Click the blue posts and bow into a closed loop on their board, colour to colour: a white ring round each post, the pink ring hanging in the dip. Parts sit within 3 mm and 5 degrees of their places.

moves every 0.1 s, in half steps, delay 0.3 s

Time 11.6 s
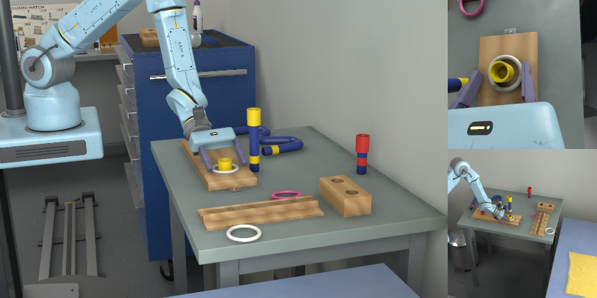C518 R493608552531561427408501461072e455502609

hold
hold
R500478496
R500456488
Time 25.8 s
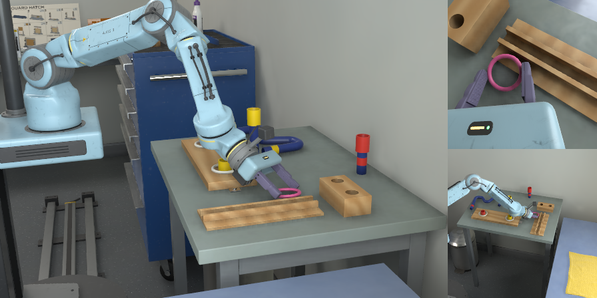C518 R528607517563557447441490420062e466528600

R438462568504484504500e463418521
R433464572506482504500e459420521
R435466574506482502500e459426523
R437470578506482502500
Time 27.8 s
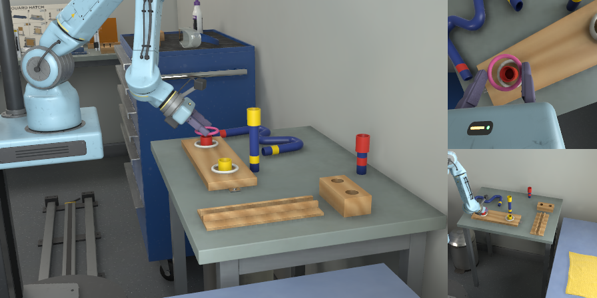C518 R489600597574567497496500400062e450490626

hold
R498514498496500498500
R496528498494500496500
R498530498
R498522498500500498500
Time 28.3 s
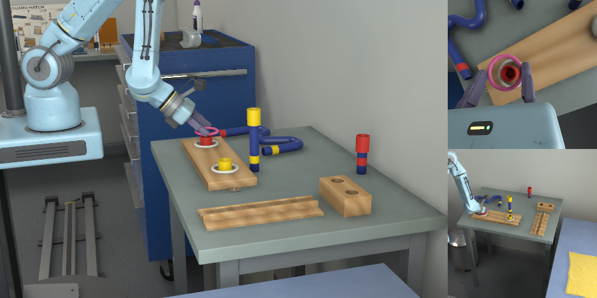C518 R489601597575566497496499400062e451491625

R500512500
hold
R500500500
hold
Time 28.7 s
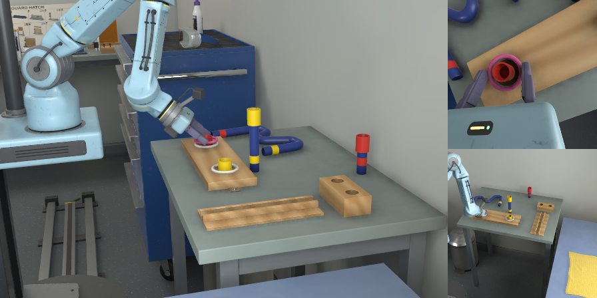C518 R489606597576565496496498400062e455496624

hold
hold
R500500500500500500510
hold
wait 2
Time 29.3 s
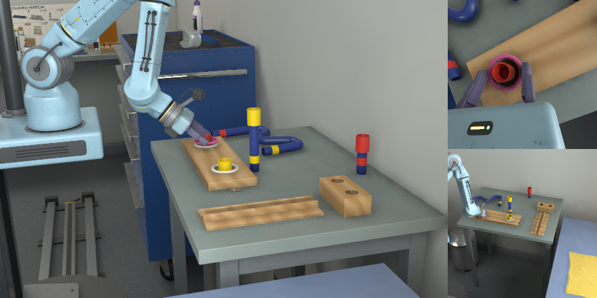C518 R489606597576565496496498400063e455496624

R500500498
R500500494
R500500494
hold
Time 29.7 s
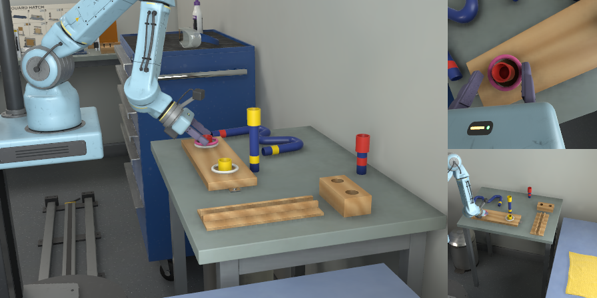C518 R489606597576565496496498400072e455496624

hold
R500478498
R506454498
R518438499500504500500
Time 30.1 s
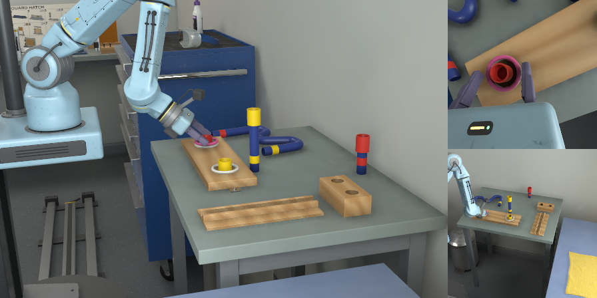C518 R489606596576565496496498400072e455496623

R532430497500510500473
R546418496500516498500
R558410492500518498500
R563414478500518500500
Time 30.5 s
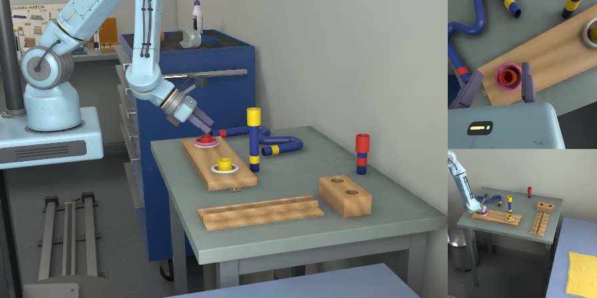C518 R491596595576565494494498400072e449489626

R561422460500518500500
R556440434500518500500
R549462414500518500500
R542482397502520498500
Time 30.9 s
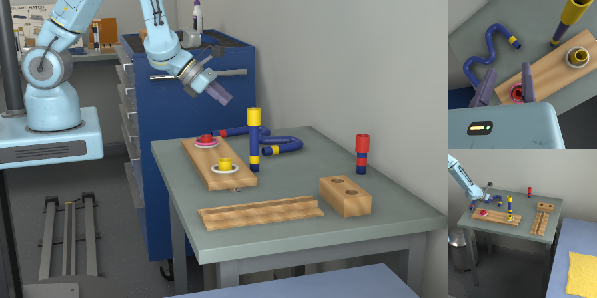C518 R505576590575564483479499402045e436477634

R534496397502518498500e522524445
R525508413500516500500e524528451
R516516435500512500500
R509514464500508498500
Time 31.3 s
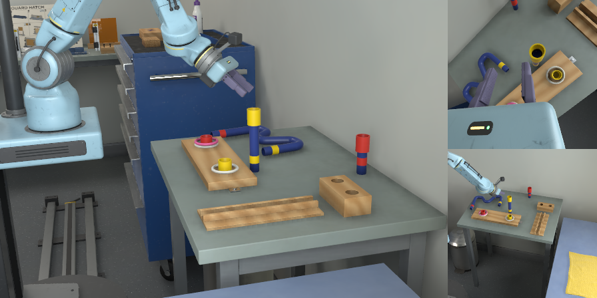C518 R515570570572564474466500406045e438480624

R503506484
hold
hold
hold
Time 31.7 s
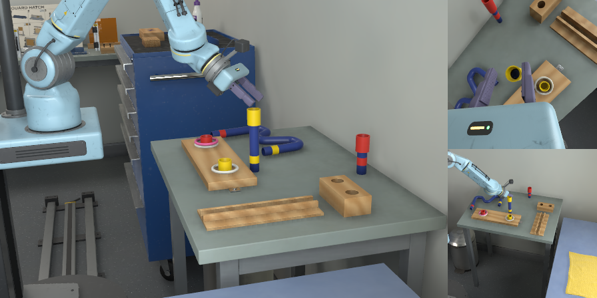C518 R517573560570564469460500408045e442484619

R502516500
R502532500
R502538502500500502500
R500534504
R502528504
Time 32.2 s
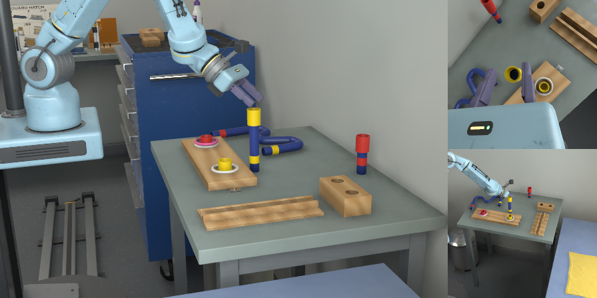C518 R517574560570564469460500408045e443485619

R502526504
R502516504
R502508504500500500476
R502502504
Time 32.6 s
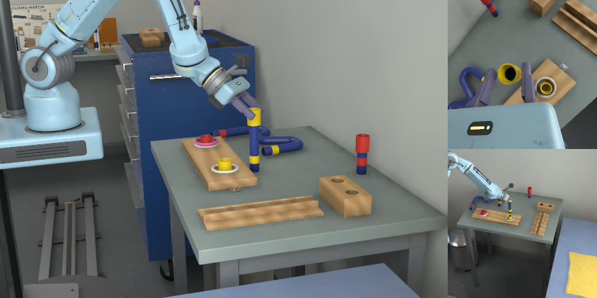C518 R518582561570565469460500409045e449490620

hold
R500500502
hold
hold
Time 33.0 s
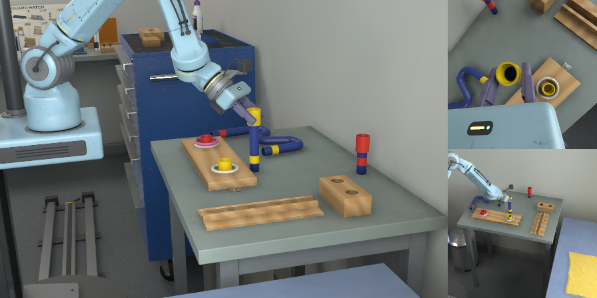C518 R518584562570564469460500409031e450491621

hold
R498478498
R496456498
R486434492500506500500
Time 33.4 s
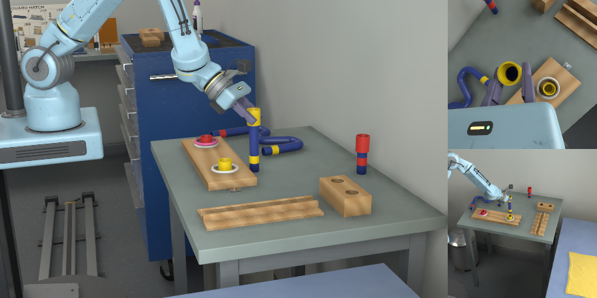C518 R518584562570564469460500409030e450491621

R475428485500512500500
R453434474500516500500
R435450464500520500500
R433480462500518500500
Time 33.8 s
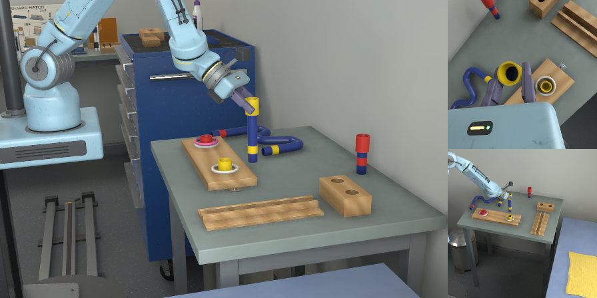C518 R516573561569564467457500410030e441483621

R445506470500514500500
R469512483500510500500
R488506494
hold
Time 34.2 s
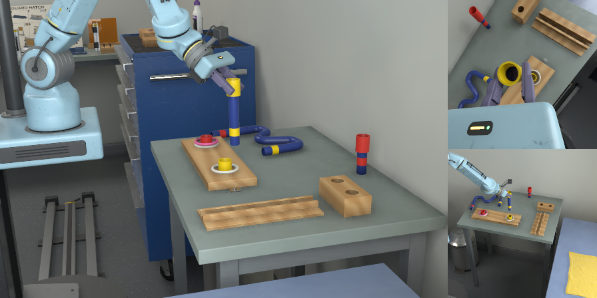C518 R503565554564564459446500416030e434478622

hold
R500500500
hold
hold
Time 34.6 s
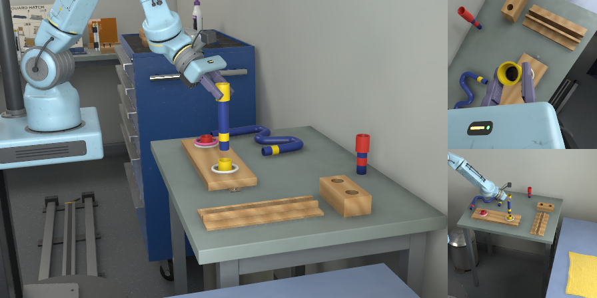C518 R500567552563564456443500418030e435478623

R500512500
R502524500
R502526500
R500520500
R498514500
R500514502
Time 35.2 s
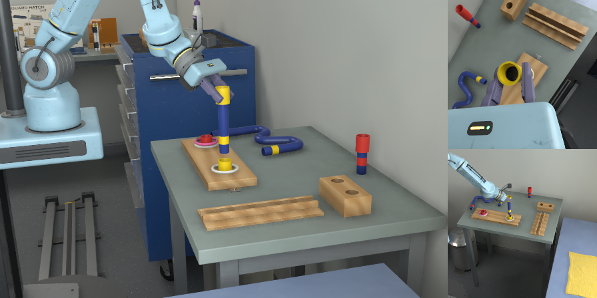C518 R500569552563564457443500418030e437480623

R500514500
R500514500
hold
hold
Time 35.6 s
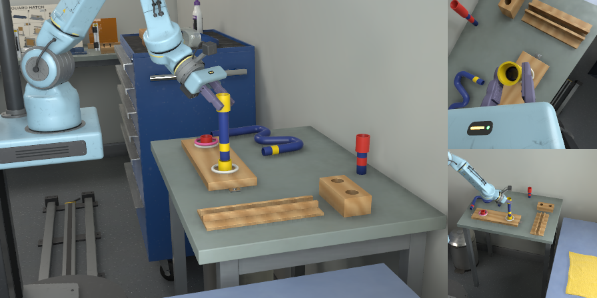C518 R500574552563564457443500418030e441482623

R500500500
hold
R500502500
R500508500
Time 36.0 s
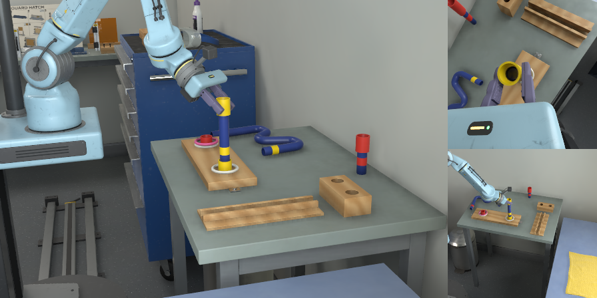C518 R500575552563564456443500418030e441483623

R500516500
R500520500e512510494
R500518500e510510494
R500516500e510510496
R500520500
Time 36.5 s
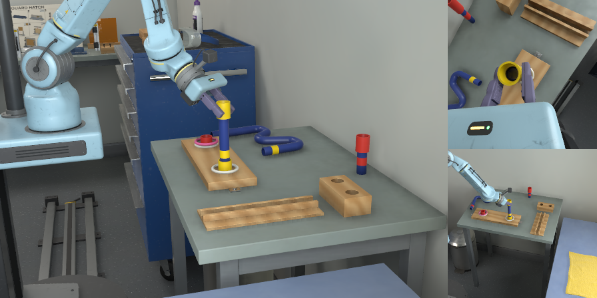C518 R500577552563565456443500418030e443484623

R502522500
hold
R500514500
R500506500
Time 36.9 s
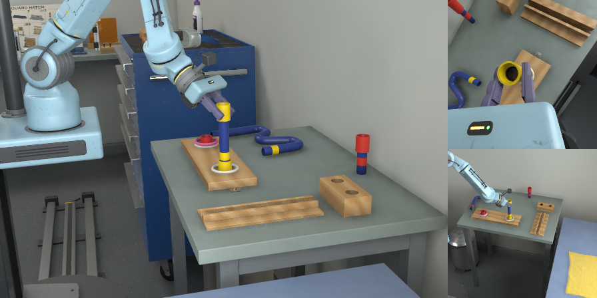C518 R500578552564564456443500418030e444485622

R500502500
R500498500
hold
hold
R500498500500500502520
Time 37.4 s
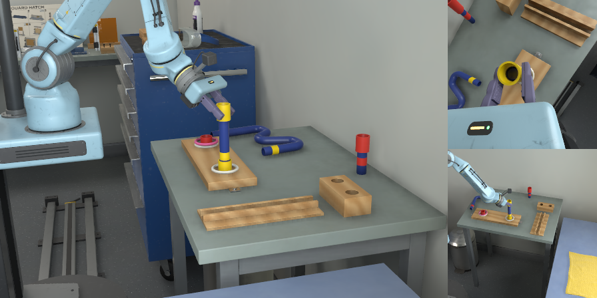C518 R500578552564564456443500418030e443485622

R498500500
R496500496
R494502494
R496502494
R498502498
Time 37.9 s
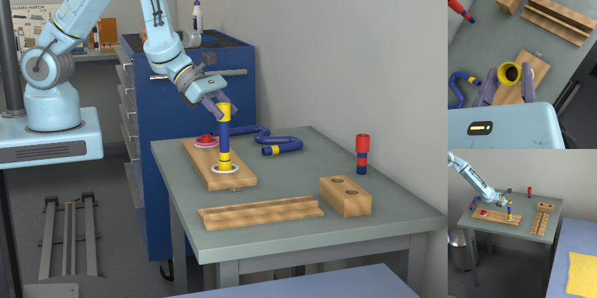C518 R500578552563564456443500418050e443485622

hold
hold
R502478498
R508460496
R524456487496498502500
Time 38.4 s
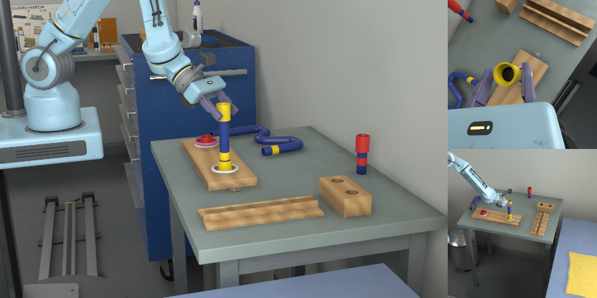C518 R499578551563564456443500418050e443485621

R545466476494496504495
R569482460490496506500
R586496455488494508500
R599510463488492508500
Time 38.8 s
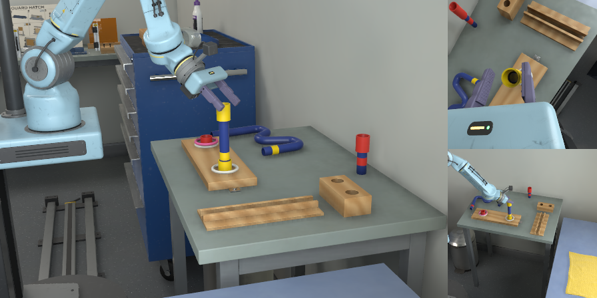C518 R502572550563564456444499417050e440482621

R601514475490492508500
R596520495494490506500
R590522507498490504500
R591524519500492502500e512552432
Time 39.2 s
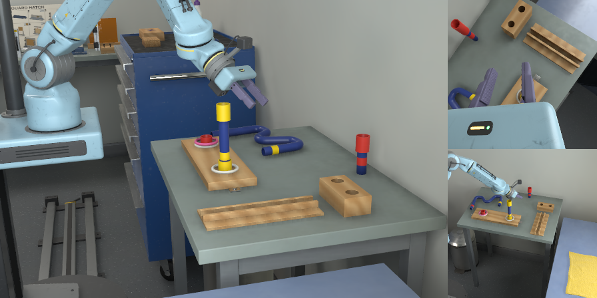C518 R522570540561564453448488415045e446491610

R599526525502492502500
R605534534504492500500
R601532528506494496500
R603532534508496494500
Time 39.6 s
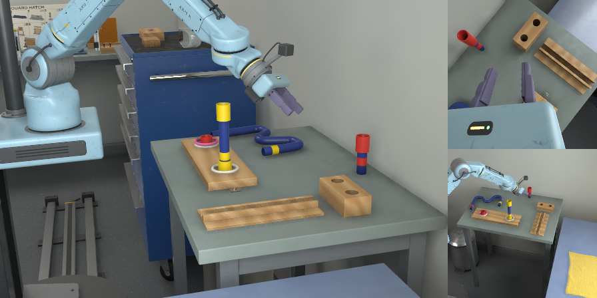C518 R542575543562565456454485413045e449503595

R603534532510500490500
R591534529510502488500
R571538524512504490500
R543530516510504494500
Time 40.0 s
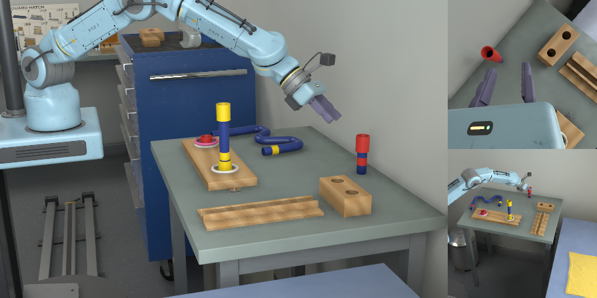C518 R564581549565566461456490411045e459523591

R522518509
R508504502500500498500
hold
hold
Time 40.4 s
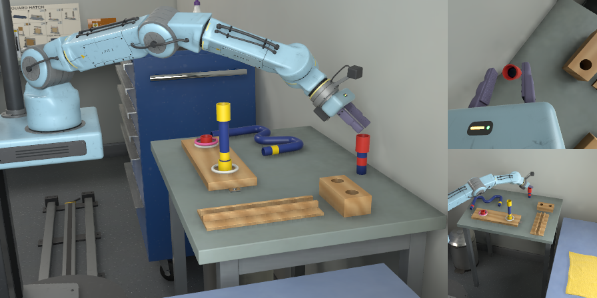C518 R577587552567565464453499412045e466538593

hold
R500502502
R500516502
R502530502
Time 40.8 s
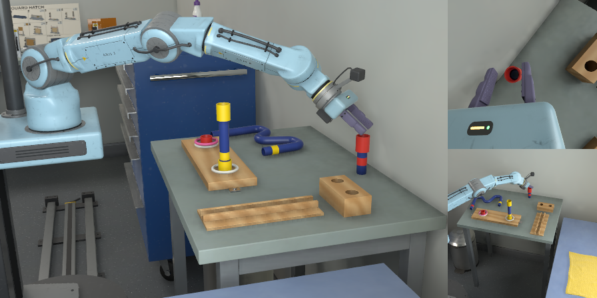C518 R578588552567564464453500412045e466539593

R502536502
R502532502
R502526502
R502526504
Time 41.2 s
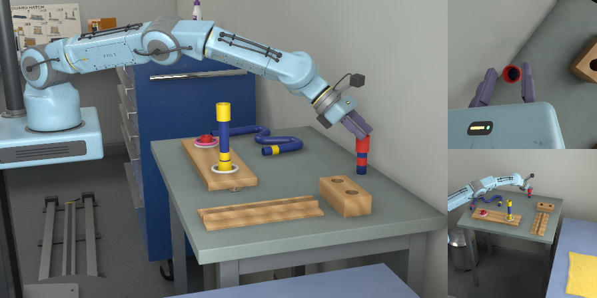C518 R578592553567565464453500412045e467541593

R502516504
R502506504500500498476
hold
R502500502500500500500
